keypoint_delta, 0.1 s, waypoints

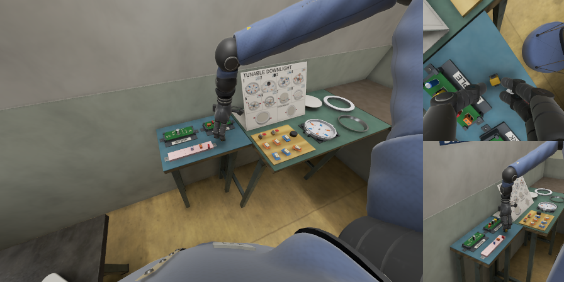R 52 501 510, 0 100 0, -34 0 -94, 26, tips 0 -25 176, 15 24 178, -15 23 178. Camera 555, 0 74 67, 100 0 0

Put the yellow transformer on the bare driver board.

R500512498498500496502500504t500500500i500499500m500499500
